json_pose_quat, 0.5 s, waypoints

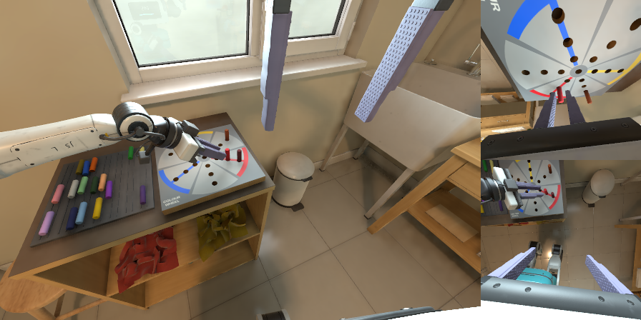R 343 -147 324, 0 0 -100, 0 -100 0, 128. L 565 -5 69, 34 -60 -72, 89 46 4, 24. Base. Camera 150 -12 449, 70 -10 -71, -15 -99 0
{"right": {"position": [0.343, -0.147, 0.324], "rotation": [0.000, -1.000, 0.000, 0.000], "gripper": 0.128}, "left": {"position": [0.565, -0.005, 0.069], "rotation": [0.329, 0.487, 0.789, -0.180], "gripper": 0.024}, "base": [0.000, 0.000, 0.000]}

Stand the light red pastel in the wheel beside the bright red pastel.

{"right": {"position": [0.342, -0.147, 0.324]}, "left": {"position": [0.543, 0.143, 0.099], "rotation": [0.242, 0.708, 0.663, -0.006]}}
